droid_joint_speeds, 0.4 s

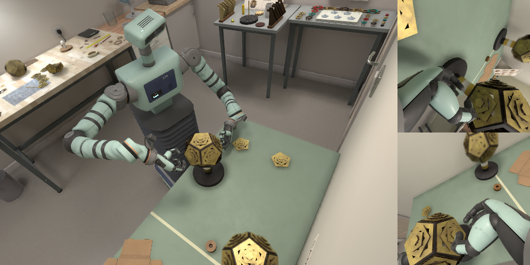R joints 76 77 -55 95 -82 63 -121, 568 -190 257, -14 89 -43, 82 -14 -56, 13, tips 14 22 90, 14 57 91, 5 36 62. L joints 30 26 -20 100 101 -52 128, 529 25 123, 20 -87 45, -34 37 87, 14, tips 14 -21 90, 14 -58 91, 6 -37 62. Torso joints 218. Base. Camera 1068 -371 927, -60 33 -73, 62 77 -16

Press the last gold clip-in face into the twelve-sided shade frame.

[0.07, 0.02, 0.02, -0.06, 0.02, 0.11, -0.06, 0.84, 0.000, 0.000, 0.000, 0.000, 0.000, 0.000, 0.000, 0.000, 0.000, -0.02, 0.00, 0.02, 0.01, 0.01, -0.02, -0.01, 0.83, 0.000, 0.000, 0.000, 0.000, 0.000, 0.000, 0.000, 0.000, 0.000, 0.000, 0.000, 0.000, 0.000]
